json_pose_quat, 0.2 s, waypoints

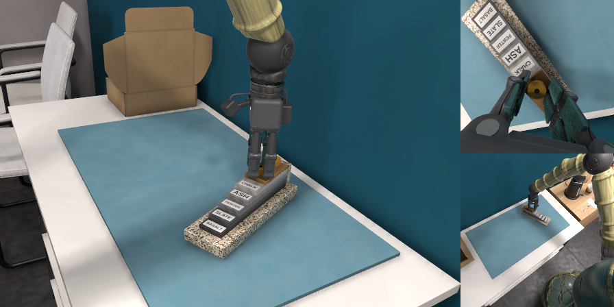R 671 -509 113, 0 -1 -100, 90 43 0, 35. Base. Camera -57 -766 515, 82 37 -45, 43 -90 5
{"arm": {"position": [0.671, -0.509, 0.113], "rotation": [0.004, 0.534, 0.846, -0.002], "gripper": 0.035}, "base": [0.000, 0.000, 0.000]}

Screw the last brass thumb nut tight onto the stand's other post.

{"arm": {"position": [0.672, -0.510, 0.114], "rotation": [0.001, 0.309, 0.951, -0.003]}}
